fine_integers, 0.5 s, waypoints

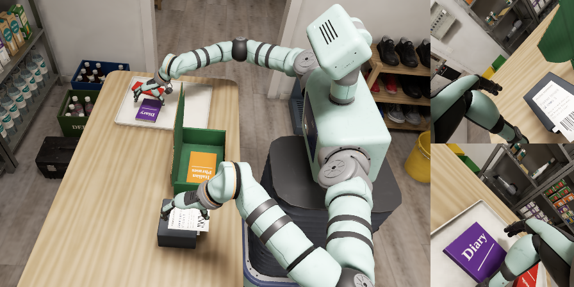R 666 -275 54, 0 0 -100, 99 -11 0, 81, tips 13 -15 100, 17 94 102, 3 95 103. L 471 304 203, 0 0 -100, -100 0 0, 81, tips 13 10 103, 18 -89 104, 3 -90 105. Base. Camera 444 709 919, -4 -67 -74, -100 -3 8
66567,-27484,5430,23427,20925,27,8060,1329,-1522,10022,1742,9435,10159,347,9464,10309,47076,30390,20314,22206,-22188,-11,8060,1269,1030,10332,1783,-8901,10427,346,-8950,10525,0,0,0

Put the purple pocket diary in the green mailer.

66671,-27307,1863,23428,20918,26,8060,1321,-1576,10044,1735,9430,10162,346,9408,10260,47069,30381,20312,22207,-22189,-22,8060,1269,1030,10332,1783,-8901,10427,346,-8950,10525,-8,-17,-3
